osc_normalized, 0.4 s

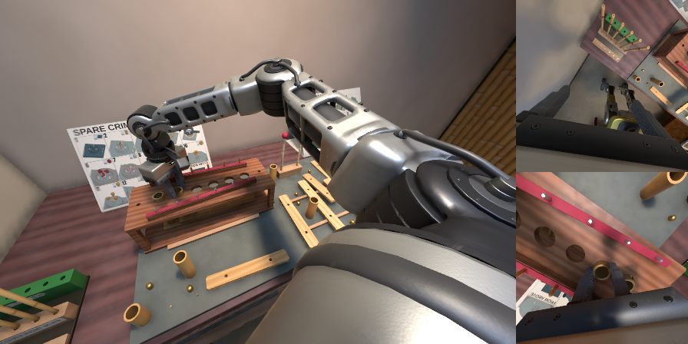R 516 -148 154, 0 0 -100, -38 92 0, 29. L 371 291 454, 0 0 -100, 0 -100 0, 110. Base. Head -46 40. Camera 99 -61 521, 53 -55 -64, -72 -70 0

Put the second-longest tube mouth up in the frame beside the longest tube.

[0.000, 0.000, -0.006, 0.000, 0.000, 0.000, 0.24, 0.000, 0.000, 0.000, 0.000, 0.000, 0.000, -1.00, 0.000, 0.000, 0.000, 0.000, 0.000]
